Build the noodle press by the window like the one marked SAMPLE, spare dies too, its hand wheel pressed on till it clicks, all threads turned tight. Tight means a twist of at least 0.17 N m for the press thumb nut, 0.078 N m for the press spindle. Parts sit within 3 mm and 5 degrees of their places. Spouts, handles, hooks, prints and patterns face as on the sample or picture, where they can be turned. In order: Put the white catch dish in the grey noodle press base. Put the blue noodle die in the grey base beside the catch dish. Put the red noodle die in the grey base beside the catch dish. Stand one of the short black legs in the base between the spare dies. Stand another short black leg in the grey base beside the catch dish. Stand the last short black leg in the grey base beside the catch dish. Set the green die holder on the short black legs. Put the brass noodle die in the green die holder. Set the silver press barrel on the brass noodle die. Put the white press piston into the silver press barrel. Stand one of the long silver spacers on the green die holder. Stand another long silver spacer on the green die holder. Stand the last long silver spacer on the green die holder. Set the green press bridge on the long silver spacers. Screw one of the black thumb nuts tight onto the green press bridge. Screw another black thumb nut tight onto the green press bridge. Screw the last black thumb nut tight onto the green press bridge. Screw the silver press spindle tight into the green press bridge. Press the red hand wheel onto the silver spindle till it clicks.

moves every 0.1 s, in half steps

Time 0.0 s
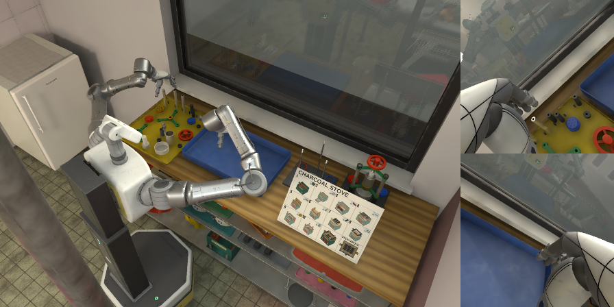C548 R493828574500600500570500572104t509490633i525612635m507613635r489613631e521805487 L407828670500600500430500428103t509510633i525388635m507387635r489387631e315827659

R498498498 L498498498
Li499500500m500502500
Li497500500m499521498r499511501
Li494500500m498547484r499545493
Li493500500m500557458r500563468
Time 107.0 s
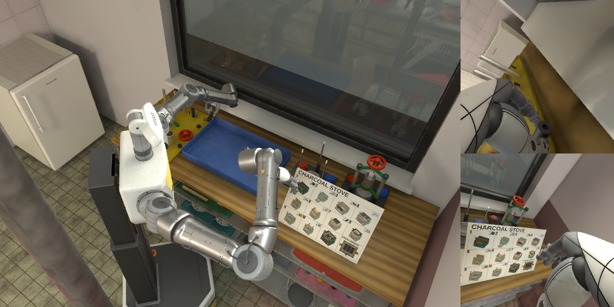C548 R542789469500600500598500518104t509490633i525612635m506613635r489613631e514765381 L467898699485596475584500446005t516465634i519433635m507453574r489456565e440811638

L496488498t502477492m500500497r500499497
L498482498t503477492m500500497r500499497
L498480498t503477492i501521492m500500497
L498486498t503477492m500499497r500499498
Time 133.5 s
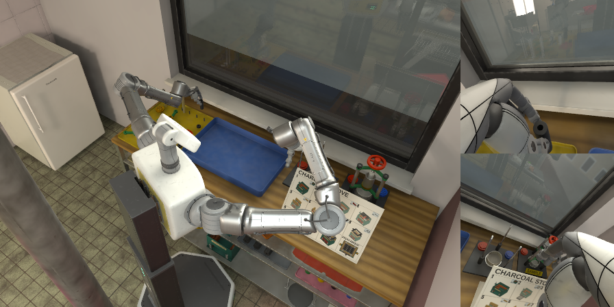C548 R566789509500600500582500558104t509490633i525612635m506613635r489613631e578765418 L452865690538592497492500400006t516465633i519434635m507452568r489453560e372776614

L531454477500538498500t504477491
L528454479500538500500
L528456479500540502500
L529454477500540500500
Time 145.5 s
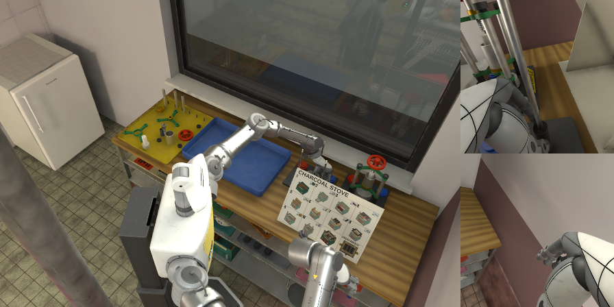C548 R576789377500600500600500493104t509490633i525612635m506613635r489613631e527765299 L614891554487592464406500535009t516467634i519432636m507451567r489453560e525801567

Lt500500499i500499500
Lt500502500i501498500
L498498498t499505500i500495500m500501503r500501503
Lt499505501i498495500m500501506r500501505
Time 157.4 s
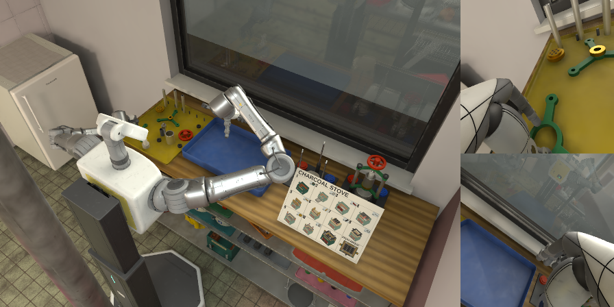C548 R500789555500600500556500583104t509490633i525612635m506613635r489613631e543765473 L353900666514599501505500400022t514478635i516425637m507453580r489457571e287829577

Lt502473492i504526490r500500497
Lt503469491i505530489m500500496r500500497
Lt503469491m500500497r500500497
Lt503469491m500500497r500500497
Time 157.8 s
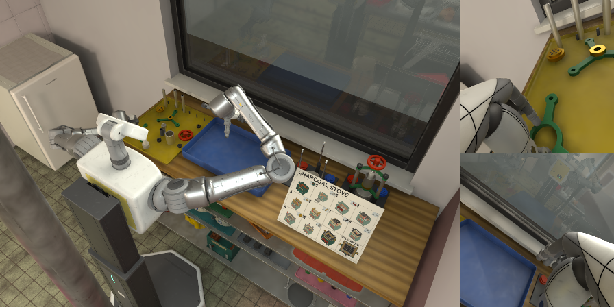C548 R500789555500600500556500583104t509490633i525612635m506613635r489613631e543765473 L353900666514599501505500400022t514477634i516425636m507452576r489456567e287829577

Lt503469491m500500497r500500497
L500498498500502500500t503469491m500500497r500499497
L500482498500506500500t503469491m500500497r500499497
L502462498500512500500t503473492i504527491m500500497r500499497
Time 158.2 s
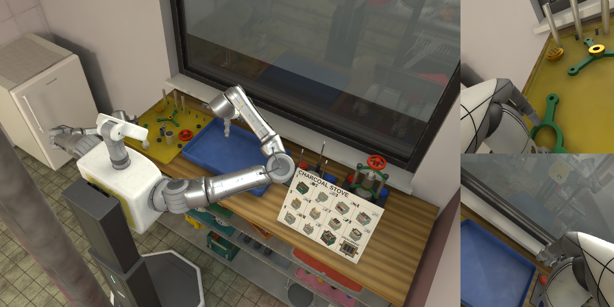C548 R500789555500600500556500583104t509490633i525612635m506613635r489613631e543765473 L353900665514599500503500400022t514478635i517425636m507452572r489456563e286828578

L510434497500522500500t502476494i503523493m500500497
L519418496500530500500t502473492i503526491m500500497r500499498
L521412496500534500500t503471492i503528490m500499498
L521416496500536498500t503469491i504530489r499498499
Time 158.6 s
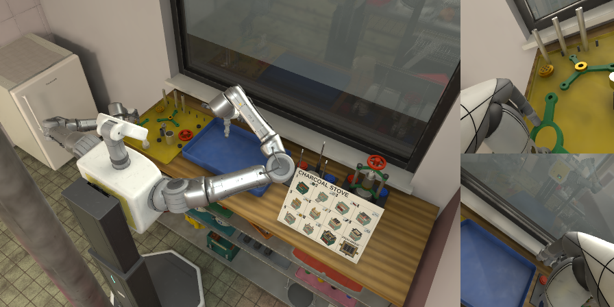C548 R500789555500600500556500583104t509490633i525612635m506613635r489613631e543765473 L356886665513599498484500401023t514478635i516425636m507452568r489454561e282815581

L521420496500536498500t503469491
L519424496500536500500t503469491
L521424496500536500500t503469491
L519426496500536500500t503469491
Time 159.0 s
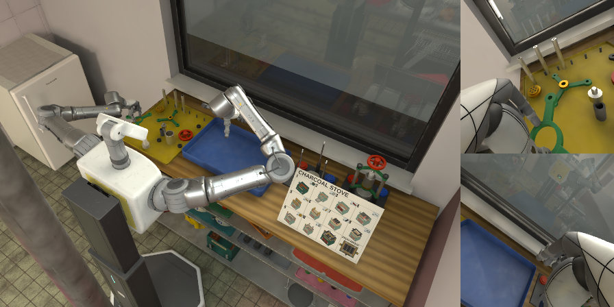C548 R500789555500600500556500583104t509490633i525612635m506613635r489613631e543765473 L360871665512599494459500409023t514478635i515425636m507451568r488453560e281799584

L519428496500536500500t503469491
L519426496500536500500t503469491
L519426496500536500500t503469491
L518424498500536500500t503469491
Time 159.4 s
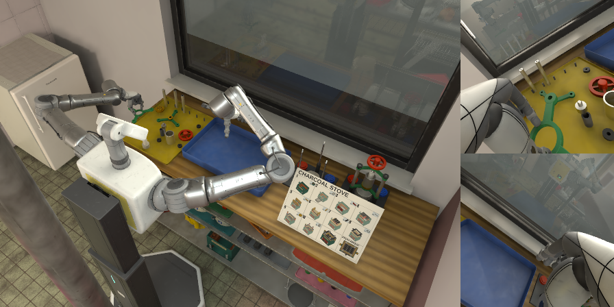C548 R500789555500600500556500583104t509490633i525612635m506613635r489613631e543765473 L364857664510599491437500422023t514478635i515425636m507451568r488453560e282787587

L521420496500536500500t503469491
L521418496500536500500t503469491
L523416494500536498500t503469491
L521418494500532500500t503469491
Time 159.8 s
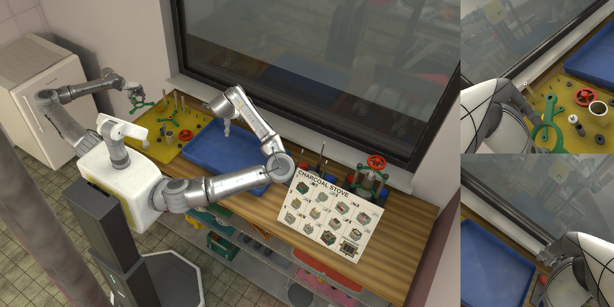C548 R500789555500600500556500583104t509490633i525612635m506613635r489613631e543765473 L368841664508599489419500441023t514478635i515425636m507451568r488453560e285782590

L519430494500524500500t503469491
L513450495498514500500t503469491
L506472497498506500500t503469491
L502488496500502500500t503469491
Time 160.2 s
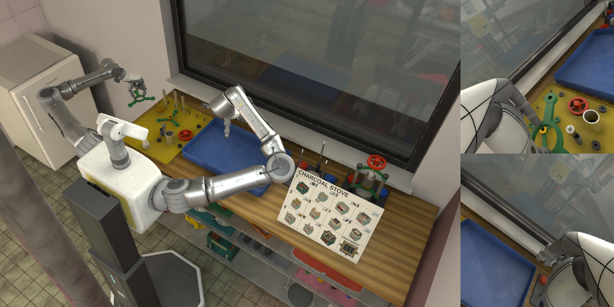C548 R500789555500600500556500583104t509490633i525612635m506613635r489613631e543765473 L371831663507599488412500452023t514478635i515425636m507451568r488453560e287781592

Lt503469491
Lt503469491
Lt503469491
Lt503469491
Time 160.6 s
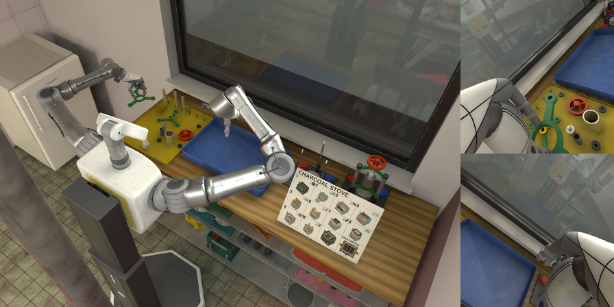C548 R500789555500600500556500583104t509490633i525612635m506613635r489613631e543765473 L371831663507599488412500452023t514478635i515425636m507451568r488453560e287781592

Lt503469491
Lt503469491
Lt503469491
Lt503469491
Lt503469491
Lt503469491
Lt503469491 B501499497
Lt503469491 B503496487
Lt503469491 B506491472
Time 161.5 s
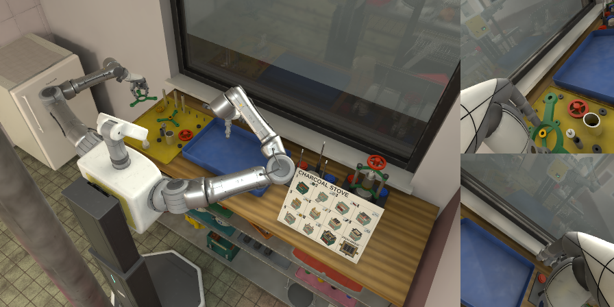C548 R503789552500600499558500581104t509490633i525612635m506613635r489613631e543765471 L376831664507599488411500454023t514478635i515425636m507451568r488453560e290781593

L507494495t503469491 B510487458
Lt503469491 B513483446
Lt503469491 B515480436
Lt503469491 B516478429
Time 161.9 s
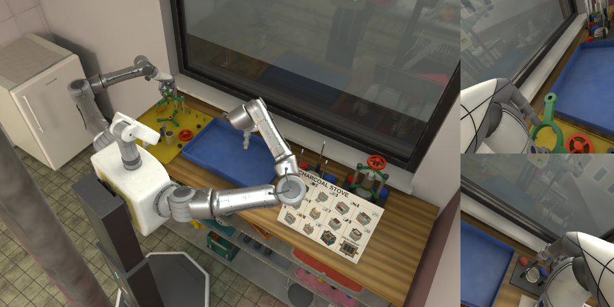C548 R526789532500600499571501570104t509490633i525612635m506613635r489613631e550765447 L419831663504599487405500469023t514478635i515425636m507451568r488453560e318782607

Lt503469491 B516477426
Lt503469491 B516477425
Lt503469491 B516478428
Lt503469491 B515480435
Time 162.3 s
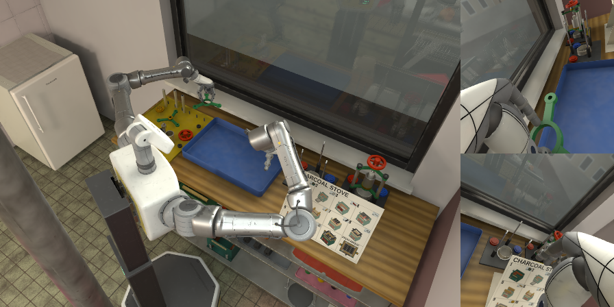C548 R547789501500600500584500554104t509490633i525612635m506613635r489613631e553765413 L471831652501599486400500490023t514478635i515425636m507451568r488453560e361781619

Lt503469491 B513482444
Lt503469491 B510486455
Lt503469491 B507490468
Lt503469491 B504495483
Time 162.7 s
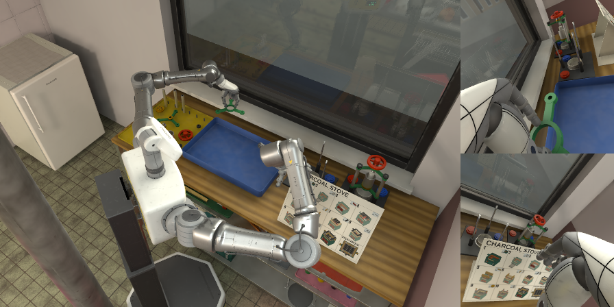C548 R557789481499600500590500543104t509490633i525612635m506613635r489613631e552765391 L499831640499599487400500502023t514478635i515425636m507451568r488453560e389781621

Lt503469491 B503498491
Lt503469491 B505498485
Lt503469491 B510496471
Lt503469491 B516494457
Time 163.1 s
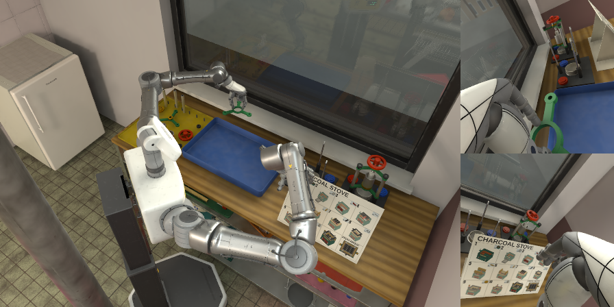C548 R559788474500600499593500538104t509490633i525612635m507613635r489613631e551765384 L511831637499599486400500508023t514478635i515425636m507451568r488453560e400781622

Lt503469491 B521491445
Lt503469491 B524489435
Lt503469491 B525488428
Lt503469491 B526488426
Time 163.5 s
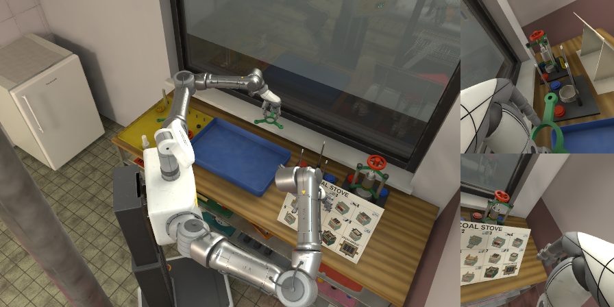C548 R571789445499600500598501519104t509490633i525612635m506613635r489613631e544765361 L556831614496599487404500528023t514478635i515425636m507451568r488453560e440782622

Lt503469491 B526488426
Lt503469491 B525489429
Lt503469491 B522490436
Lt503469491 B519491446
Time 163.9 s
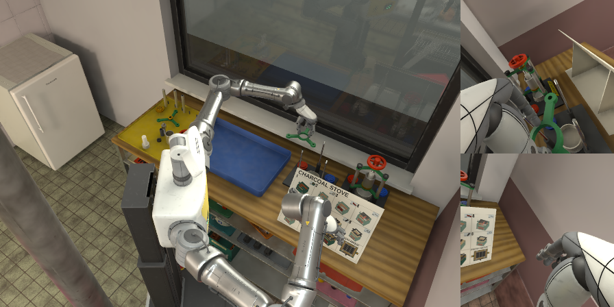C548 R575789415499600500600501499104t509490633i525612635m506613635r489613631e531765337 L593831583493599488411500546023t514478635i515425636m507451568r488453560e483781614

Lt503469491 B515493458
Lt503469491 B510496472
Lt503469491 B504499487
Lt503469491
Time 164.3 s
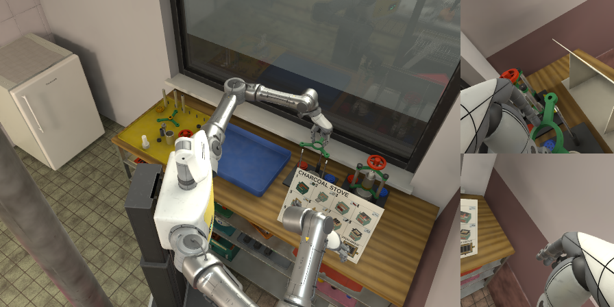C548 R575789404500600500600500492104t509490633i525612635m506613635r489613631e524765327 L605831570493599489415500552023t514478635i515425636m507451568r488453560e501781608

Lt503469491
Lt503469491
Lt503469491
Lt503469491
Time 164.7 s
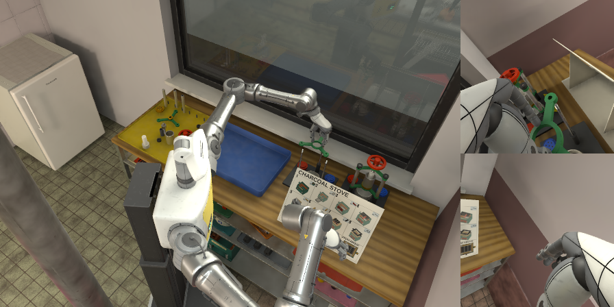C548 R575789405500600500600500492104t509490633i525612635m506613635r489613631e525765327 L604831571493599488415500552023t514478635i515425636m507451568r488453560e501781608

Lt503469491
Lt503469491
Lt503469491
Lt503469491
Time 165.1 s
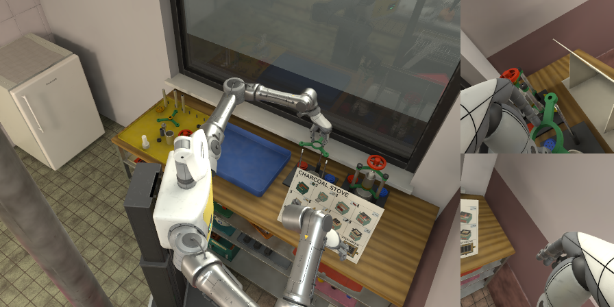C548 R574789405500600500600500492104t509490633i525612635m506613635r489613631e525765327 L604831571493599488415500552023t514478635i515425636m507451568r488453560e501781608

Lt503469491
L501500494t503469491
L507508491t503469491
L509514491t503469491
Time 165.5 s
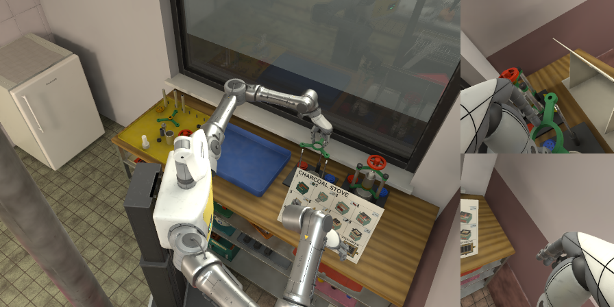C548 R575789405500600500600500492104t509490633i525612635m506613635r489613631e525765327 L606833570493599488415500552023t514478635i515425636m507451568r488453560e502783608

L505518494500502500500t503469491
L500516498t503469491
Lt503469491
Lt503469491
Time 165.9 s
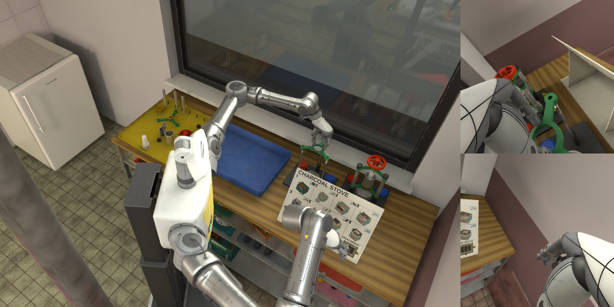C548 R575789405500600500600500492104t509490633i525612635m506613635r489613631e525765327 L606836570493599488415500553023t514478635i515425636m507451568r488453560e503785607

L496494498t503469491
Lt503469491
L496498496504500498500t503469491
L497502492509500493500t503469491
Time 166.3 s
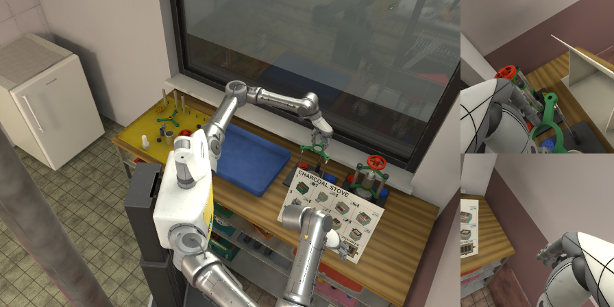C548 R575789405500600500600500492104t509490633i525612635m506613635r489613631e525765327 L606836570493599490415500553023t514478635i515425636m507451568r488453560e503785607

L497506490511500491500t503469491
L495510493t503469491
L496514496t503469491
L498514498t503469491
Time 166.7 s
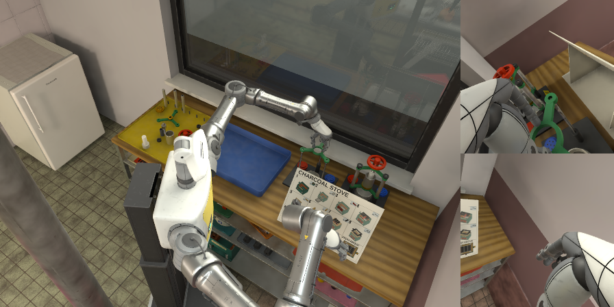C548 R574789405500600500600500492104t509490633i525612635m506613635r489613631e525765327 L606840569497600494415500553023t514478635i515425636m507451568r488453560e502785608

L498510498t503469491
Lt503469491
Lt503469491
Lt503469491
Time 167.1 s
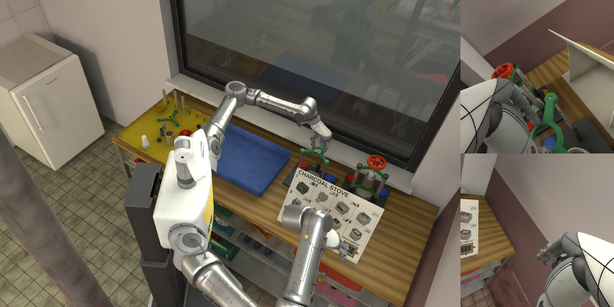C548 R575789405500600500600500492104t509490633i525612635m506613635r489613631e525765327 L606841569497600494415500553023t514478635i515425636m507451568r488453560e502786608

Lt503469491
L496496500502500498500t503469491
Lt503469491
L496500498502502498500t503469491
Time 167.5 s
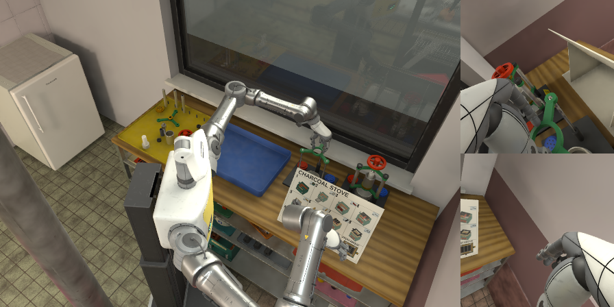C548 R575789405500600500600500492104t509490633i525612635m506613635r489613631e525765327 L606841569498600495415501553023t514478635i515425636m507451568r488453560e502786608

L496508498502502498500t503469491
L496510498t503469491
Lt503469491
Lt503469491
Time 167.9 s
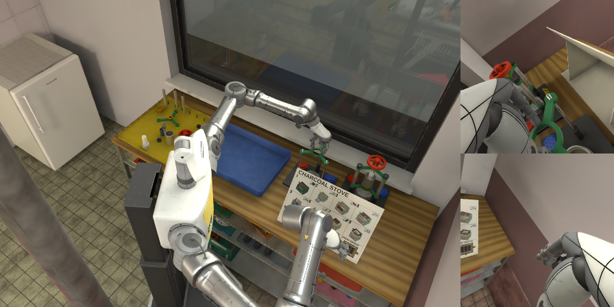C548 R575789405500600500600500492104t509490633i525612635m506613635r489613631e525765327 L606843569498600496416501554023t514478635i515425636m507451568r488453560e502787608

Lt503469491
Lt503469491
Lt503469491
L498498498t503469491
L498512498t503469491
L498528498t503469491
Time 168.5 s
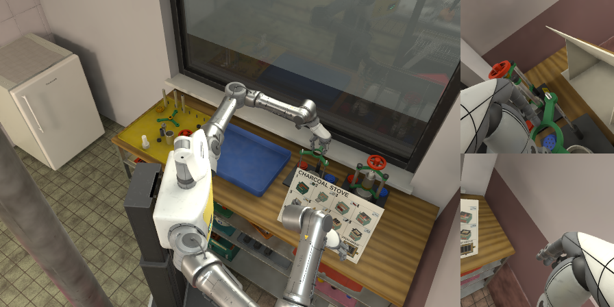C548 R574789405500600500600500492104t509490633i525612635m506613635r489613631e525765327 L606844569498600496416501554023t514478635i515425636m507451568r488453560e502788608

L498550498500498500500t503469491
L498568498t503469491
L496578498t503469491
L496580498t503469491
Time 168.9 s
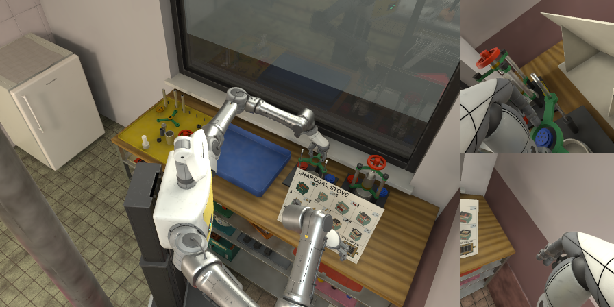C548 R575789405500600500600500492104t509490633i525612635m506613635r489613631e525765327 L606861569498600496415501553023t514478635i515425636m507451568r488453560e503795607

L496580498500500500500t503469491
L498576498t503469491
L496566498t503469491
L498554498t503469491
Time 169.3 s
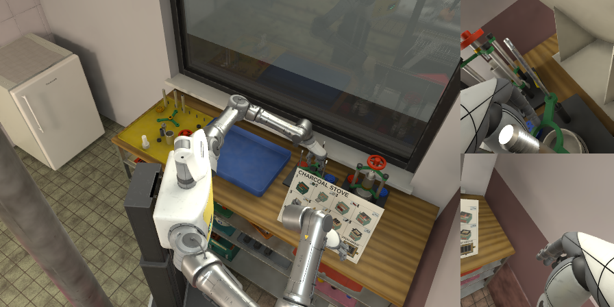C548 R575789405500600500600500492104t509490633i525612635m506613635r489613631e525765327 L606877569497600495415500553023t514478635i515425636m507451568r488453560e504805605

L496538498t503469491e511524491
L496522498t503469491e507512495
L498506498t503469491
Lt503469491
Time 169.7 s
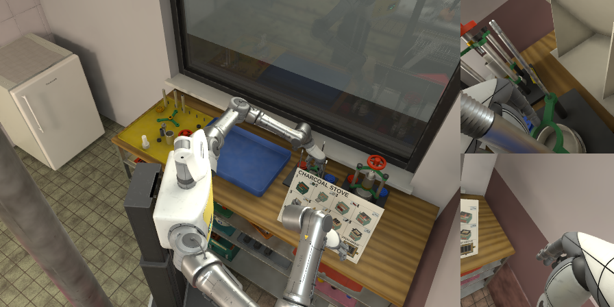C548 R574789405500600500600500492104t509490633i525612635m506613635r489613631e525765327 L606882569498600496415500553023t514478635i515425636m507451568r488453560e504808604

Lt503469491
Lt503469491
L496500500t503469491
Lt502476494i504522493m500501502r501501502
Lt501490498i502507498m500502507r501501505
Lt500501499i501495499m500501507r501504508
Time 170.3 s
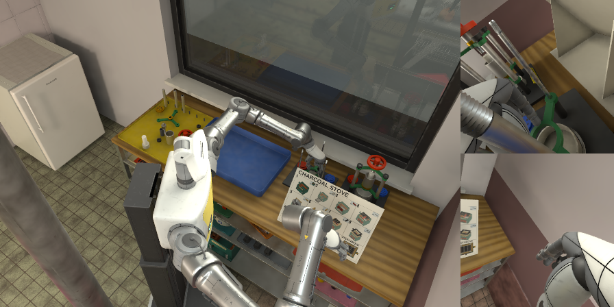C548 R574789405500600500600500492104t509490633i525612635m506613635r489613631e525765327 L606882569498600496415500553022t514477634i516424636m507453573r489454564e504808604

Lt499503500i500493500m500500507r500501506
L498498498t499504500i500493500m499500506r500501506
Li500494500
Lt499503500i500499500
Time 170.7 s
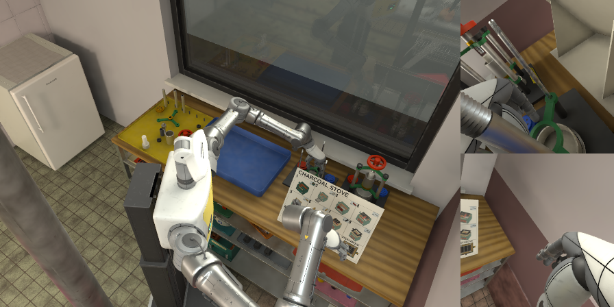C548 R575789405500600500600500492104t509490633i525612635m506613635r489613631e525765327 L606882569498600496415500553028t514480634i516417635m506453580r489456571e504808604

L498496498i500501500m500500501
L498480500t500502500
L498458500
L498428500t500499500
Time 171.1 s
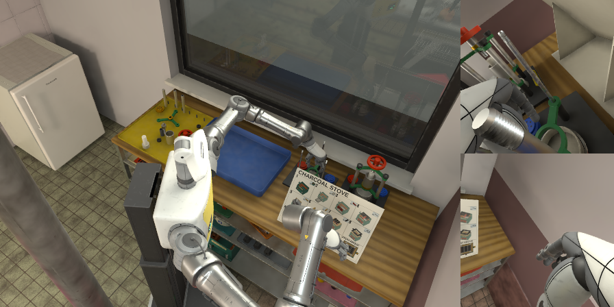C548 R575789405500600500600500492104t509490633i525612635m506613635r489613631e525765327 L606876569498600496415500553030t513482634i516418635m506453580r489456571e504806605

L498406500t500501500i500498500
L502392504t499504500i500495500
L503392508498498500500t499508500i500492500
L505412511498486500500t499510500i500490500
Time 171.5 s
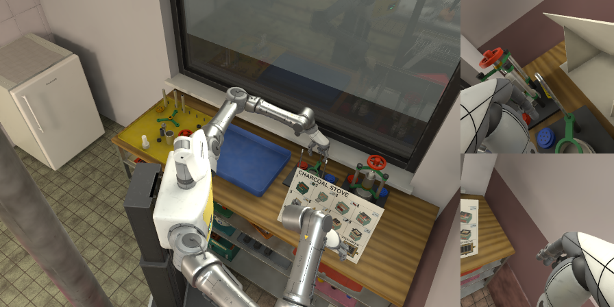C548 R574789405500600500600500492104t509490633i525612635m506613635r489613631e525765327 L607855571499600495414501552038t512487634i516411635m506453580r489456571e502794607

L503440510498472500500
L503462508496464500500
L501470506496462500500t500502500
L502472504498462500500
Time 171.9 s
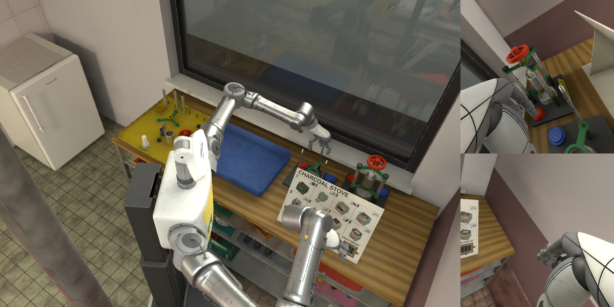C548 R574789405500600500600500492104t509490633i525612635m506613635r489613631e525765327 L608847573500600493404502528047t511493634i516406635m506453580r489456571e500789608

L501472506498462500500
L501474506496462500500e500490502
L499476506496462500500
L500476504498464500500
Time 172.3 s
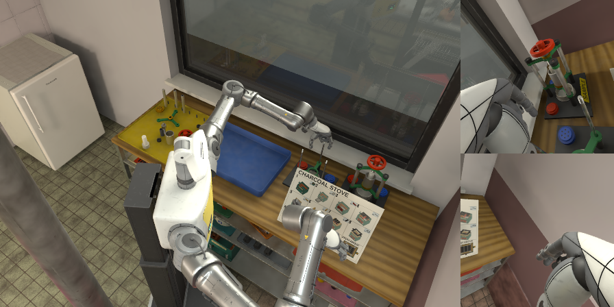C548 R575789405500600500600500492104t509490633i525612635m506613635r489613631e525766327 L609842574502600490400502500047t511493634i516406635m506453580r489456571e498786609

L499478506498464500500
L501478506498462500500
L501476506498462500500
L501476506498462500500
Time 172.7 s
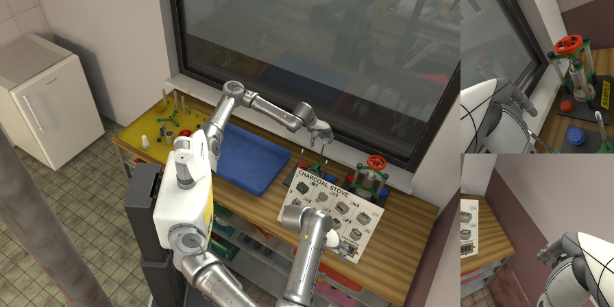C548 R574789405500600500600500492104t509490633i525612635m506613635r489613631e525765328 L610838576504599490403502476047t511493634i516406635m506453580r489456571e499786609

L503476506498462500500
L503476506498462500500
L501474506498462500500
L501472508498462500500
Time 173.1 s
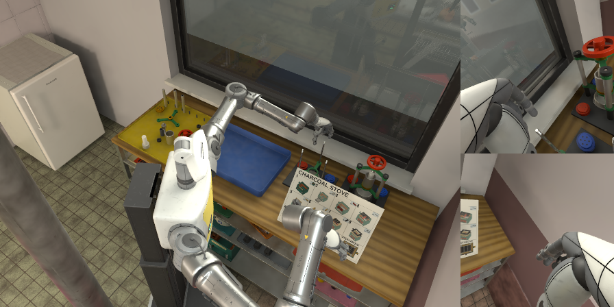C548 R575789405500600500600500492104t509490633i525612635m506613635r489613631e525765327 L611833578508599489415501447047t511493634i516406635m506453580r489456571e502788608

L503472508498464500500
L506480515498468500500
L510492521498474502500
L508512515500486502500
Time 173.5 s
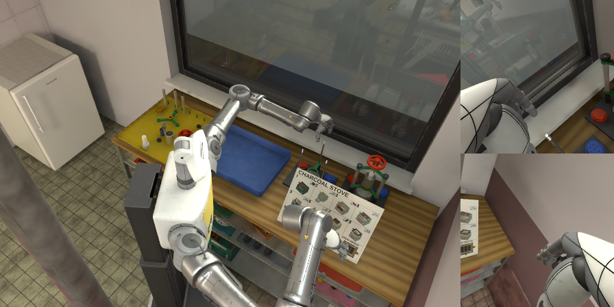C548 R574789405500600500600500492104t509490633i525612635m506613635r489613631e525765328 L613830582510599489429499430047t511493634i516406635m506453580r489456571e507790606

L503528506
L498524502
L496508498500500498500
hold
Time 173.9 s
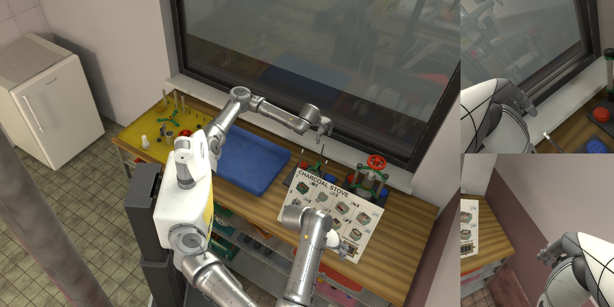C548 R574789405500600500600500492104t509490633i525612635m506613635r489613631e525765327 L614834582510599490429500430047t511493634i516406635m506453580r489456571e507792606

L496496498
hold
B495504509
B485511525
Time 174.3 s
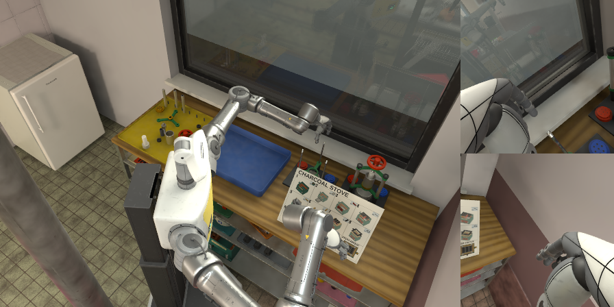C548 R575790407499600500600501494104t509490633i525612635m506613635r489613631e525765329 L611834585510599490430500428047t511493634i516406635m506453580r489456571e506792607

B474518542
B466524555
B462527563
B461527563
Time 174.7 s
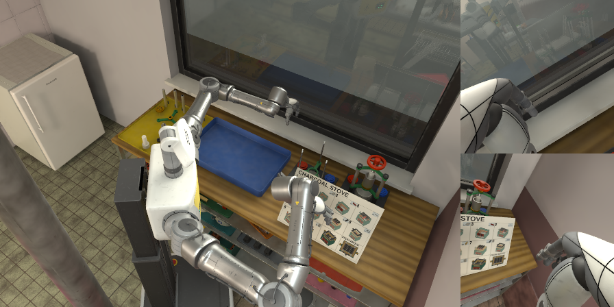C548 R566788441500600500599500510104t509490633i525612635m506613635r489613631e531765352 L572834623512599492443500418047t511493634i516406635m506453580r489456571e470792624

B466524556
B474518543
B485511526
B493506514
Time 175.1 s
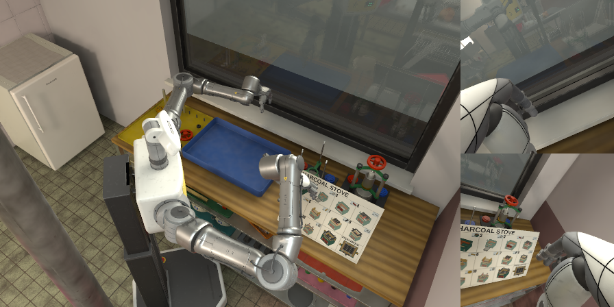C548 R558789462500600499598500521104t509490633i525612635m506613635r489613631e533766372 L545834643513599493452500412047t511493634i516406635m506453580r489456571e438792634

B493509517
B486518532
B478528549
B473535560
